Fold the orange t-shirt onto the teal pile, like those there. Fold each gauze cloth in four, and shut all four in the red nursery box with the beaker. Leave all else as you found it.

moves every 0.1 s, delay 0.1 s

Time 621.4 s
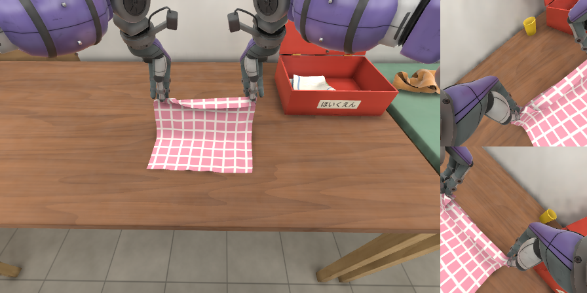C549 R519578362508594467480534592000t514539625i521552626m504550626r487547622e570521298 L463578361498594466494466406000t514462625i520450626m503452625r488453622e418522292 E500549

R500515512498500500500 L499515512497500501500
R500515511498500499500 L500515511
R500514511498500499500 L500515510498500500500
R500515510498500499500 L500515511498500500500
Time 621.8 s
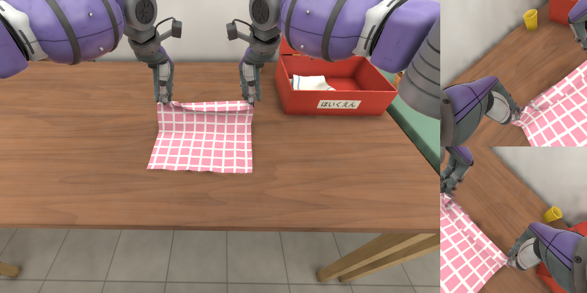C549 R518583366508593464480537591000t514539625i521552626m504550626r487547622e563525300 L463583365498593463495463407000t514462625i520450626m503452625r488453622e425525295 E500549

R500515510498500499500 L500515511498500500500
R500515510498500499500 L500515510498500501500
R500514510498500500500 L499515509498500501500
R500514509498500500500 L500514510498500500500
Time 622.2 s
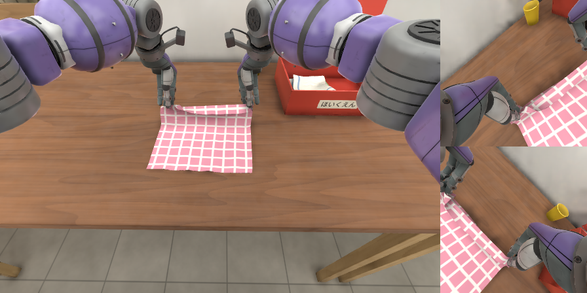C549 R518590370509591460480541589000t514539625i521552626m504550626r487547622e553529301 L463590370498591459495459409000t514462625i520450626m503452625r488453622e433530298 E500549

R501511507 L500513510498500500500
R501506503 L500512508
R501503501 L500508504499500501500
hold
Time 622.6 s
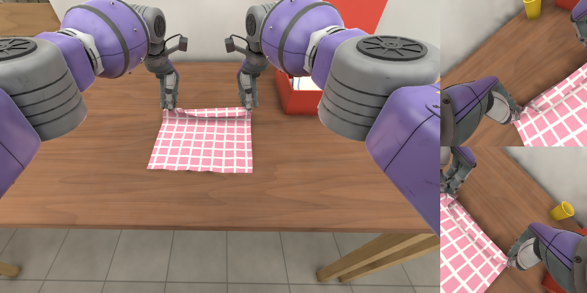C549 R518594372509590458480543588000t514539625i521552626m504550626r487547622e542533301 L463595373498590457495457410000t514462625i520450626m503452625r488453622e445534300 E500549

hold
hold
hold
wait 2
R500500501 L499500501501500500500
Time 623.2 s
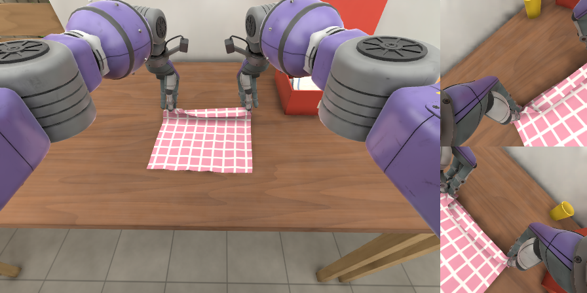C549 R518594373509591459480542588000t514539625i521552626m504550626r487547622e542533301 L463596373497590456495456410000t514462625i520450626m503452625r488453622e448534300 E500549

R500501501502500500500 L499501501503500500500
R500503500504500500500 L499502500505500500500
R502504500505501501500 L500503499506500499500
R501504501506501502500 L500503500506500499500
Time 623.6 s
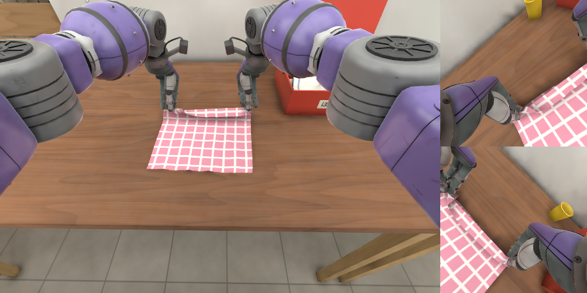C549 R518595373509592461480540590000t514539625i521552626m504550626r487547622e546533301 L463596374497591460495460409000t514462625i520450626m503452625r488453622e442534299 E500549

R500504501506501502500 L499504500506500499500
R501505502506502501500 L499504500506500500500e482497495
R501505502506502501500 L499504500506500500500e484497496
R501505502506501501500 L500503501506500499500e486498496
